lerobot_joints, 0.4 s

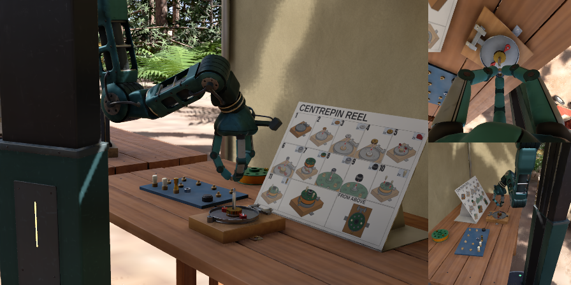R joints 98 6 110 40 -102 115, 103 -340 133, 0 0 -100, -94 34 0, 11, tips 0 -13 151, 11 7 152, -14 8 152. Torso joints 826. Base. Camera -1225 -934 477, 88 43 -18, 44 -90 1
{"j1.pos": 97.8, "j2.pos": 5.6, "j3.pos": 109.5, "j4.pos": 40.0, "j5.pos": -101.9, "j6.pos": 115.4, "grip.pos": 7, "thumb_x.pos": 0.0, "thumb_y.pos": -12.6, "thumb_z.pos": 151.3, "index_x.pos": 11.5, "index_y.pos": 6.6, "index_z.pos": 151.6, "middle_x.pos": -13.5, "middle_y.pos": 7.8, "middle_z.pos": 151.9, "t1.pos": 826.2, "forward.pos": 0.0, "left.pos": 0.0, "turn_left.pos": 0.0}

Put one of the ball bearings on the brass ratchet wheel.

{"j1.pos": 97.5, "j2.pos": 5.2, "j3.pos": 107.9, "j4.pos": 39.7, "j5.pos": -100.2, "j6.pos": 114.2, "grip.pos": 0, "thumb_x.pos": 0.0, "thumb_y.pos": -0.5, "thumb_z.pos": 145.2, "index_x.pos": -5.5, "index_y.pos": -1.4, "index_z.pos": 141.5, "middle_x.pos": 4.8, "middle_y.pos": -2.8, "middle_z.pos": 140.1, "t1.pos": 826.2, "forward.pos": 0.0, "left.pos": 0.0, "turn_left.pos": 0.0}
